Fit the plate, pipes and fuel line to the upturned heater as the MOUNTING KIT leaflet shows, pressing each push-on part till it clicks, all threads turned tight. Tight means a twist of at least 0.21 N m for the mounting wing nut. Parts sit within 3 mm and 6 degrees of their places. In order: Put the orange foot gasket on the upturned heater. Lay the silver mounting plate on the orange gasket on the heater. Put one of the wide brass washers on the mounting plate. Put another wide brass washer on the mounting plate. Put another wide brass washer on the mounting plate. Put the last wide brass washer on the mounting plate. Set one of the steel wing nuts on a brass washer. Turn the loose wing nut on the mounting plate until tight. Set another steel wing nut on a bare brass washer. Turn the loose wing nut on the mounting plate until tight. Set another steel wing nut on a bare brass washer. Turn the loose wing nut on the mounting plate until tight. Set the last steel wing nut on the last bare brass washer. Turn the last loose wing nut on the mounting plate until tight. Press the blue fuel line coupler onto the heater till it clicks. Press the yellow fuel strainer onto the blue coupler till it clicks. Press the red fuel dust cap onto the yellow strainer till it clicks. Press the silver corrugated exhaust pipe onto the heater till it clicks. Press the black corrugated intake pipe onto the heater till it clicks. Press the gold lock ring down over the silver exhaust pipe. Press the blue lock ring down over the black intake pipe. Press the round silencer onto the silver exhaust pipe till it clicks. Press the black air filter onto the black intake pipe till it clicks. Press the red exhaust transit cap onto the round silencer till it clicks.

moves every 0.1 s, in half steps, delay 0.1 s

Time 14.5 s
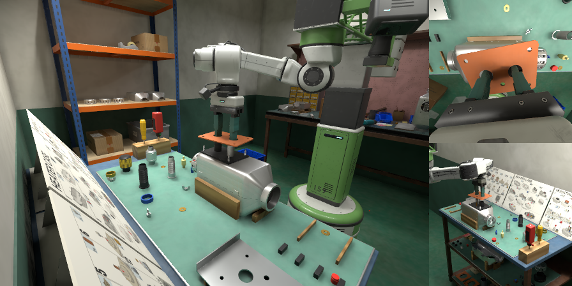C518 R510548415499600500429500570047e514478498

hold
R502502502
hold
R500500500
hold
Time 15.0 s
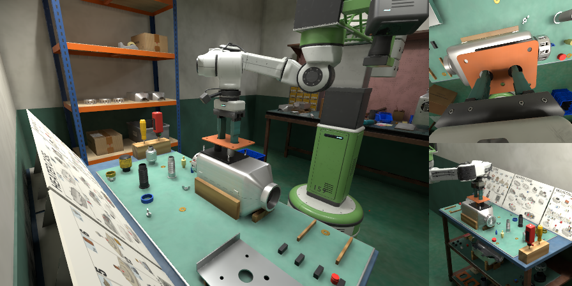C518 R511551417500600500433500574047e514479498

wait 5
R500502500
R500508500
R500510500
R500508500
R500506500
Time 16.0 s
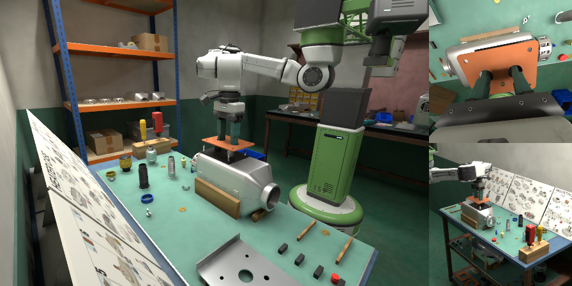C518 R511553417500600500433500574047e514480498

R502506500
hold
hold
hold
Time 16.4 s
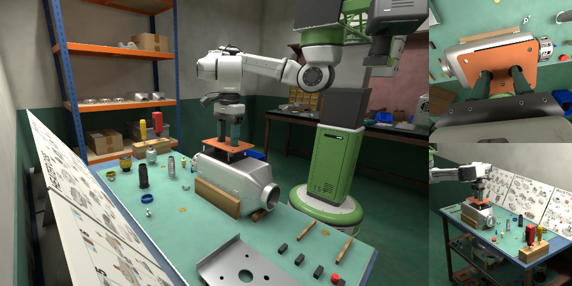C518 R511553417500600500433500574047e513480498

hold
hold
R500500500
hold
R500500500500500500510
R500500500500500500505
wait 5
R500490500
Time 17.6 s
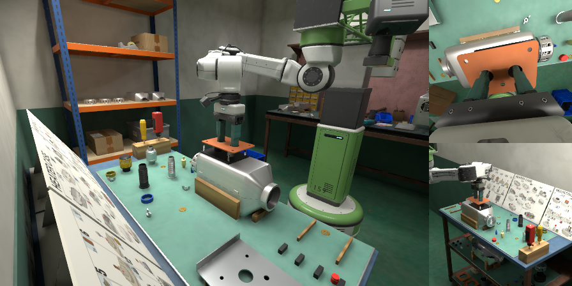C518 R511553417500600500433500574052e513480498

R500478500
R500470500
R500470500
R500478500
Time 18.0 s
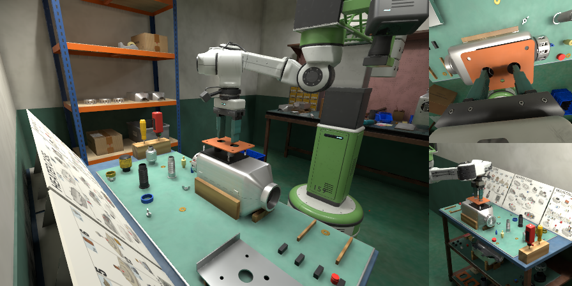C518 R511548417500600500433500574052e514477498

hold
hold
hold
R502490500
R502482500
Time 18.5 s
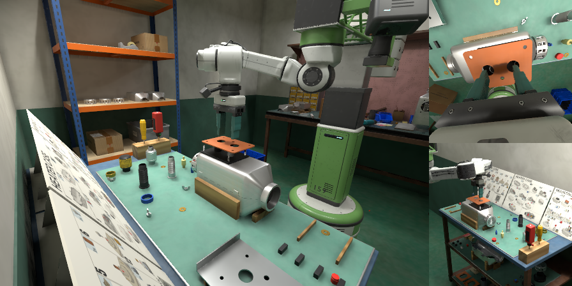C518 R511547417500600500433500574052e515476498

R500484500
hold
hold
hold
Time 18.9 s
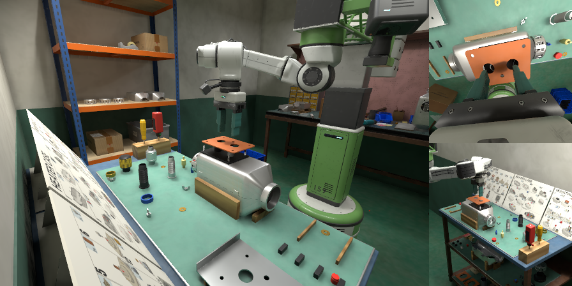C518 R511544417500600500433500574052e515475498

B500499500
B498495500
B495489500
B493483500
B492478500
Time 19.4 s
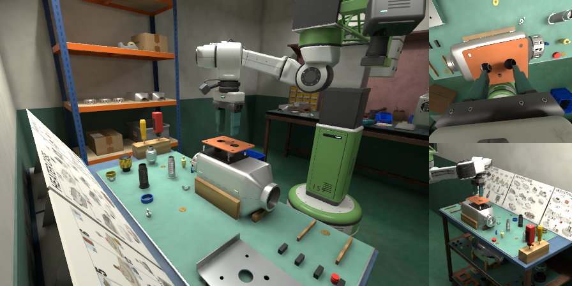C518 R510544420500600500433500574052e513475503

B490472500
B488467500
B486463501
B485460501
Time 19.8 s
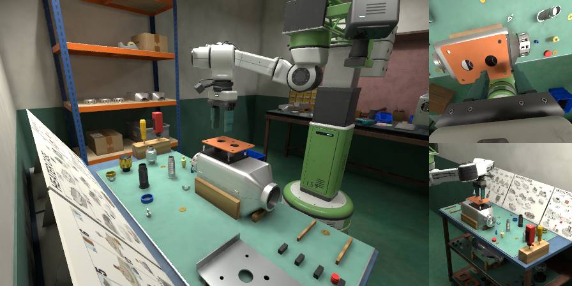C518 R504544433500600500433500574052e508475517

B484457500
B483454500
B482452500
B481451500
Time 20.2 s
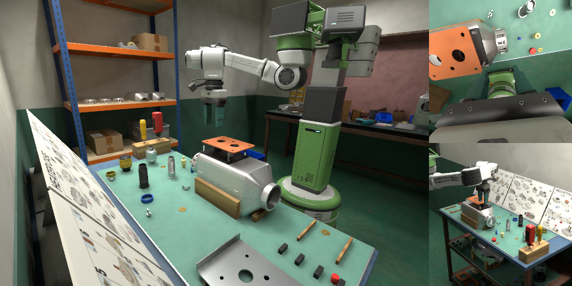C518 R497544453500600500433500574052e500475537

B481451500
B482452500
B483454500
B483456500
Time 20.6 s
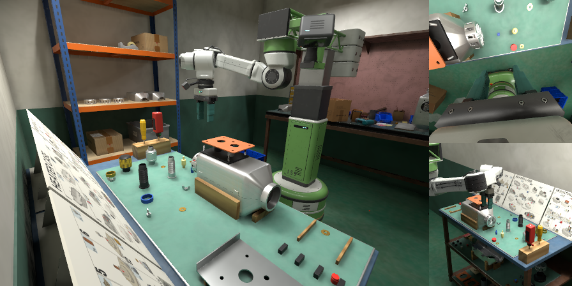C518 R488544474500600500433500574052e491475558

B484458500
B486461500
R500500500 B487466500
B489471500
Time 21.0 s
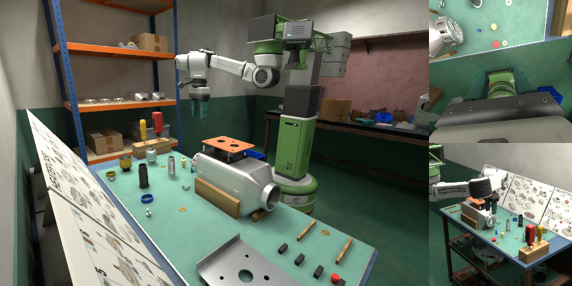C518 R481544492500600500433500574052e485475575

B491476500
B493481500
B495486500
B497492500
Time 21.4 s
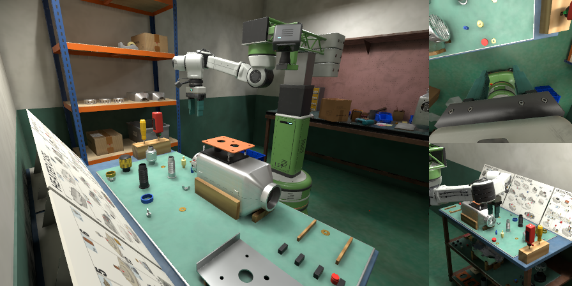C518 R477544502500600500433500574052e481475584

hold
hold
hold
R500488500506486506468
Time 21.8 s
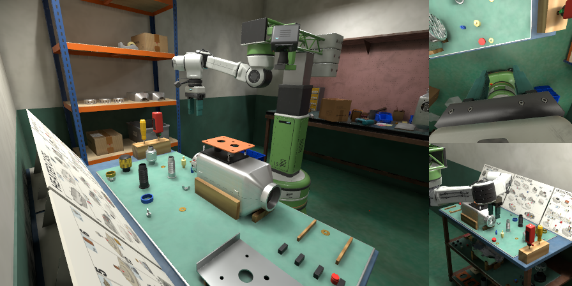C518 R477544503500600500433500574052e481475585

R500476500511472513500
R498466498517460521500
R496462498519454525500e493468470
R496458496517450527500e493484476
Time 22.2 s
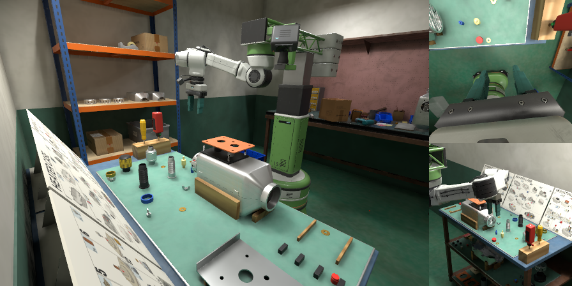C518 R476539503488599508419486557050e480468579

R496456496515450529500e499482484
R496454494513450531500e498492490
R496456492509450532500e504490500
R496456490505450532500e514480511
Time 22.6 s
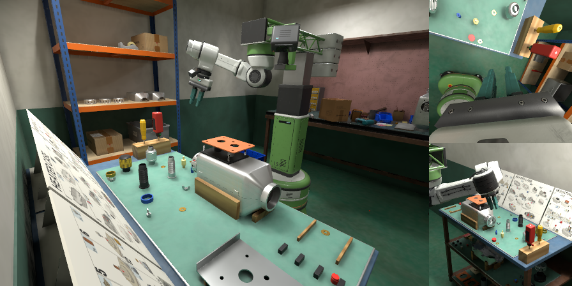C518 R475530501464593509410463522020e480466577

R496454490503450532500
R497454488501448532500
R499454486497448532500e514526545
R501454484493450532500e514546555
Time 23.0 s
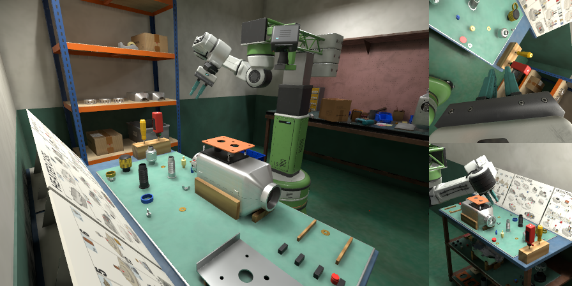C518 R475520499442581492420442488020e484464584

R501454484489450532500e527546567
R503452484487450529500e541548578
R503454484485450527500
R505454482483448527500
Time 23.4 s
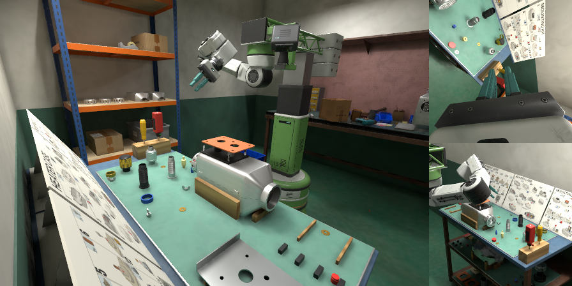C518 R475510495435566462443425468020e491475599

R507452482479448525500e558598581
R511452482477448523500e559608569
R511452482475448521500
R513452483471448519500
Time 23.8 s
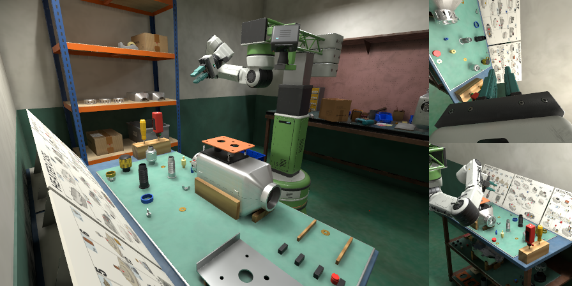C518 R477500492445546431472411463020e503497613

R515452483469448515500
R517454483469448513500
R517458483468448509500
R521462481466448506500
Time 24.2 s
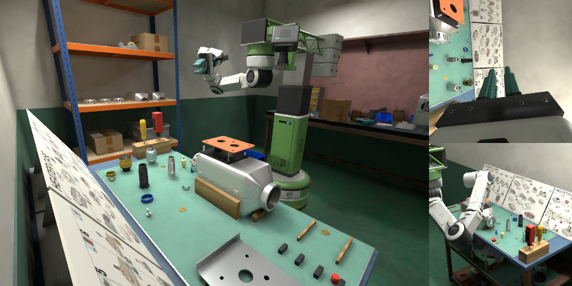C518 R480490489471524407494403477020e505524610

R525464475468450505500
R536462462474458501500
R545462444482470499500
R560472421490484500500
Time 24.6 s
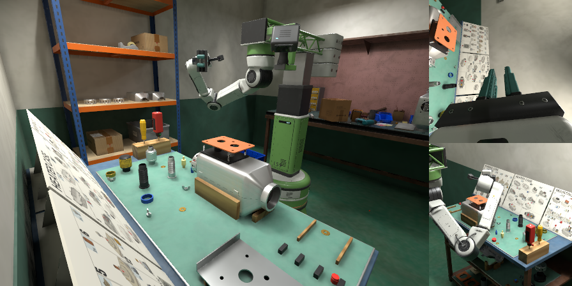C518 R486482482503503400500400497020e497540595

R570486403
R575496395
R575500395
R575506395e423398422
